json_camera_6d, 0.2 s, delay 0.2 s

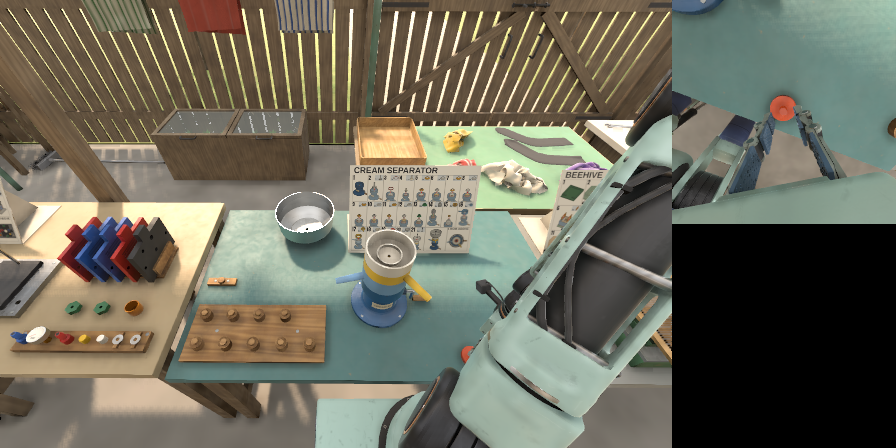R 360 306 684, 0 68 73, 79 -45 42, 36. Base. Camera 766, 0 -69 -73
{"arm": {"position": [0.360, 0.306, 0.684], "rotation": [-0.619, -0.571, 0.539, 0.785, -0.453, 0.422], "gripper": 0.036}, "base": [0.000, 0.000, 0.000]}

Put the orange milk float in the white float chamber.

{"arm": {"position": [0.359, 0.327, 0.704], "rotation": [-0.619, -0.571, 0.539, 0.785, -0.453, 0.422], "gripper": 0.036}, "base": [0.000, 0.000, 0.000]}
